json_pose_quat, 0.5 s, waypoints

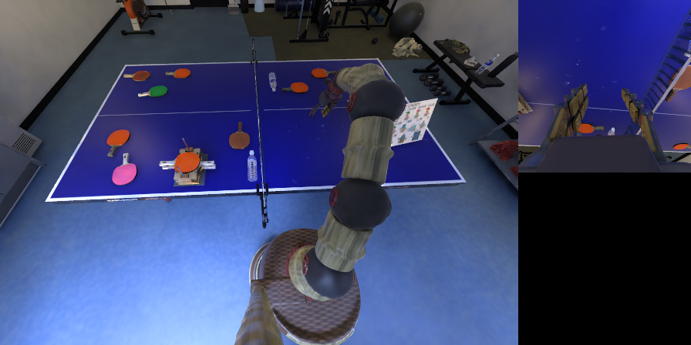R 815 -190 336, 31 5 -95, -18 98 0, 68. Base. Head -3 60. Camera 46 189 1038, 49 -3 -87, -5 -100 0
{"arm": {"position": [0.815, -0.190, 0.336], "rotation": [0.157, -0.087, 0.984, 0.013], "gripper": 0.068}, "base": [0.000, 0.000, 0.000], "head": [-0.049, 1.052]}

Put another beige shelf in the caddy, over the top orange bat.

{"arm": {"position": [0.815, -0.189, 0.337], "rotation": [0.157, -0.088, 0.984, 0.013]}, "base": [0.027, -0.104, -0.001]}
